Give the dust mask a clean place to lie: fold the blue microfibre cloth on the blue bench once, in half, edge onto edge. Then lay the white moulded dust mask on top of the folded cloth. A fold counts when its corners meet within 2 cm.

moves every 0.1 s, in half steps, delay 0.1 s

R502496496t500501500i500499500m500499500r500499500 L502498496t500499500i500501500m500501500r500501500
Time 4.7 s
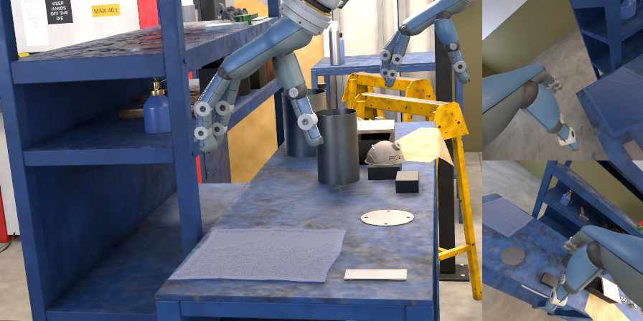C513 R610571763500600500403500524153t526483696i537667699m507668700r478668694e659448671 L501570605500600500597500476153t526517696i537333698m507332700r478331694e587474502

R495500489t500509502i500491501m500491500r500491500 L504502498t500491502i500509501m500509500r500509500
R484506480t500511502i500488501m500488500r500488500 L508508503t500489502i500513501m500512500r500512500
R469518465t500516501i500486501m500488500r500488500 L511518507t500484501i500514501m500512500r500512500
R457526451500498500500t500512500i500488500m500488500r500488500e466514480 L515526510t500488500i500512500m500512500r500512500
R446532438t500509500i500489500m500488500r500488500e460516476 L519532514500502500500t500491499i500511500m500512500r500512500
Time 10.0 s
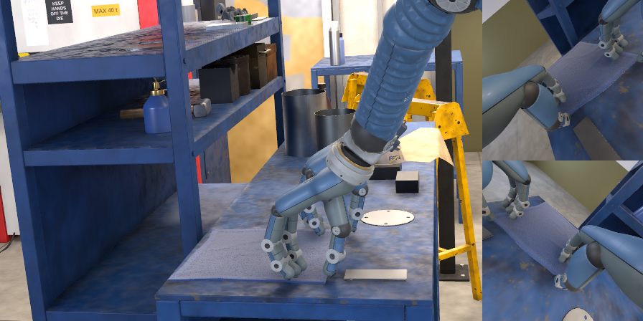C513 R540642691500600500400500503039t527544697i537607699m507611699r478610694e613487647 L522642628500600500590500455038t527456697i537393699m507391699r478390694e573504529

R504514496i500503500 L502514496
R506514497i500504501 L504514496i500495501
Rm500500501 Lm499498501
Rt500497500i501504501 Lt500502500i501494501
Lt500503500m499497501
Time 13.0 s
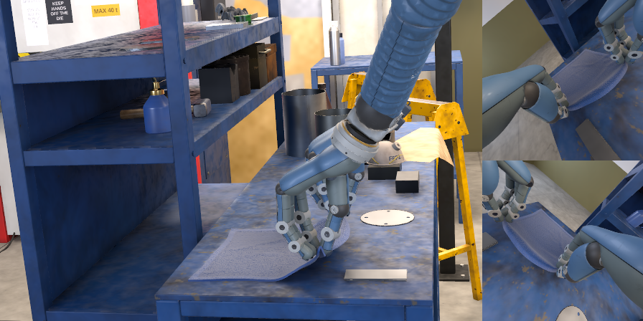C513 R540628690500600500400500504000t527562699i537585701m508585699r478581694e623473653 L523628629500600500590500455000t528439698i537413700m507415700r478419694e576495527

R494480499
hold
R502496496500500502500 Lm500509496
hold
hold
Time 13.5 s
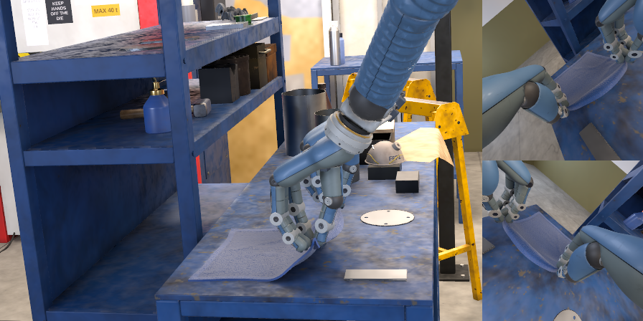C513 R539626690500600500400500504000t526562699i536586701m508585699r478581694e624472654 L522626629500600500590500455000t528439698i538413700m507416699r478419694e577494526

hold
hold
R505498494
hold
hold
hold
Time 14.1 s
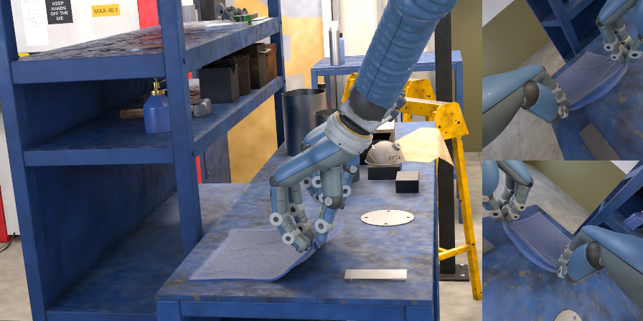C513 R539626690500600500400500504000t526562699i536586701m508585699r478581694e624472654 L522626629500600500590500455000t528439698i538413700m507416699r478419694e577494526

R484482502 L484480502500498500500
R463464506500502500500 L463464506
R440450514500504500500 L438450512500498500500
R428448517500504500500 L428450515500496500500
R417456522500504502500 L418456518
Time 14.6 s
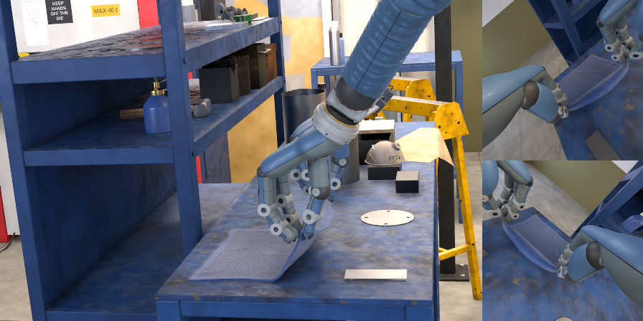C513 R531620692501600500400501505000t526562699i536586701m508585699r478581694e626471660 L513619631501600499590499457000t528439698i538413700m507416699r478419694e577494527

R411466521500504502500e452554475 L412466519502494502500
R411486521502506502500e438572461 L408484519
R410502519502506502500e433586467 L408502519502494502500
R412520519502506502500e433596483 L410522517502494504500
R416534519502506504500e436604495 L414534519504494504500
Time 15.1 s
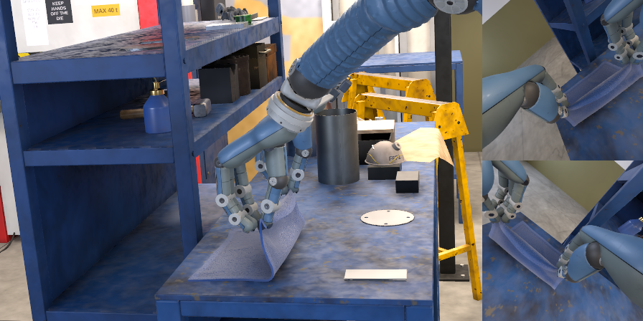C513 R512617697502600499400502509000t526562699i536586701m508585699r478581694e618479655 L494617636502600499592498460000t528439698i538413700m507416699r478419694e574503531

R424546518502506504500e439608504 L422548516503494506500
R432554515504506504500 L428556513503494506500
R443556510504506504500 L440558512501494506500
R453556509 L451558509
R465552506 L465554506502496504500
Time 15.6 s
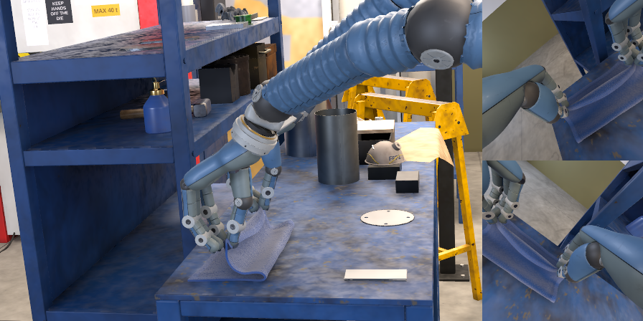C513 R495630702502600499401502513000t526562699i536586701m508585699r478581694e605502654 L476629640502600499593498464000t528439698i538413700m507416699r478419694e570526543

R475548505502504504500 L474548501
R484540502 L484540500
R490530499 L490530499
R498518498 L496518498502498504500
R502506498
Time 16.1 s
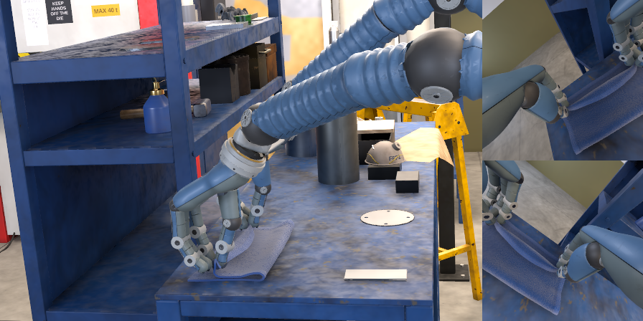C513 R490638703501600499401501514000t526562699i536586701m508585699r478581694e602511657 L471638641501600500594499465000t528439698i538413700m507416699r478419694e571536548

hold
hold
hold
Rt504534487 Lt502469488
Rt503524491i500486494m500498498r500504500 Lt501478492i499512495m501503497r500496500
Rt501504497i501505500m500507500r500511500 Lt500496497i499498498m500493499r500489500
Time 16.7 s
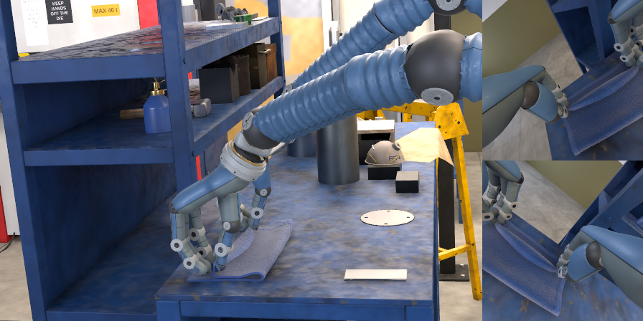C513 R490639703501600500401501514000t526562699i536586701m507585699r478582694e602511657 L471639641500600500594500465000t528439698i538413700m507416699r478418694e571536548

Rt501490499i501512499m500513500r500515500 Lt499509500i499489499m500486500r500485500
Rt500487500i500516501m500513501r500514500 Lt499512501i499488500m500487501r500486500
Rt500485501i500511499m500510501 Lt499513502i500489501m500490501r500491500
Rt500494500i500503499m500503500 Lt500506500i500496500m500497500
Rt500499500i500498499 Lt500501500
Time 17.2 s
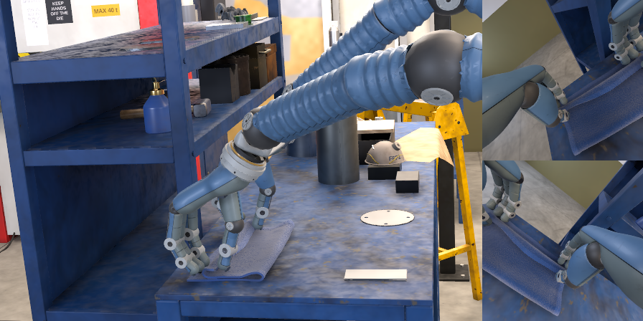C513 R490639703501600500401501515025t526550698i537602700m507600700r478599694e602511657 L471639641500600500594500465024t526450698i537400700m507400700r478401694e571536548

R502494498500500502500t500502500i500498500m500498500 Li500502500m500501500
R498494500502500504500 L500494498502500504500t500499500m500501500
R492494503501500508500i500499500 L492492499503500508500
R483494504503500514500 L484490502505500513500
R479490506502500518500e502518542 L482490502506500517500
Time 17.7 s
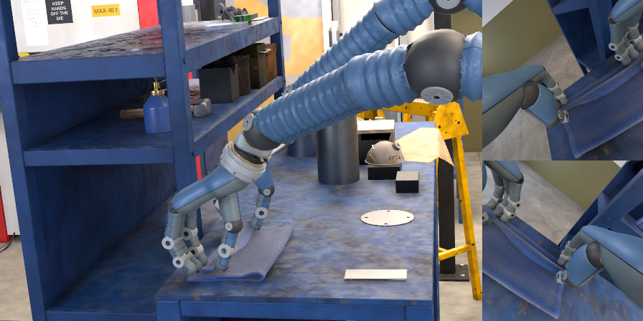C513 R488639704498600500401498514022t526551698i537599700m507599699r478599694e603511658 L470639642498600501594503465022t526449698i537401700m507401700r478400694e571536548

R483486506502500520500e506510555 L484488502506500519500
R487482505502500520500e510506559 L488484501508500519500
R492476501502500518500e510504555 L488476501506500519500
R496470500500500516500e504506523 L492466499507500515500
R498460498501500512500 L498458498503500510500
